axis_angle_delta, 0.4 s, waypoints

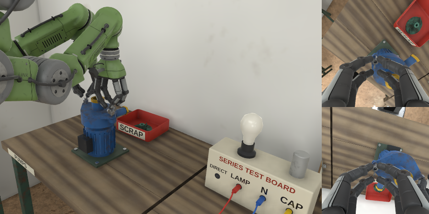R 441 -72 216, 0 0 -100, -22 98 0, 6, tips 18 -11 145, 18 11 146, -18 10 145, -18 -11 146. L 448 72 216, 0 0 -100, 66 -75 0, 7, tips 18 10 146, 18 -12 146, -18 -11 146, -18 12 146. Base. Camera -141 -732 576, 73 57 -39, 63 -78 4

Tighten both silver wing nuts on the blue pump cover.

right position: 0.1 -0.1 -0.1; rotation: 0.00 0.00 1.00 54.5; gripper: 0.9; thumb: 0.0 0.0 0.0; index: 0.0 0.1 0.1; middle: 0.0 0.2 0.1; ring: 0.0 -0.2 0.1
left position: 0.0 -0.1 0.0; rotation: 0.00 0.00 1.00 54.3; gripper: 0.8; thumb: 0.0 0.1 0.1; index: 0.0 0.0 0.1; middle: 0.0 -0.2 0.0; ring: 0.0 0.1 0.1
base: 0.0 0.0 0.0
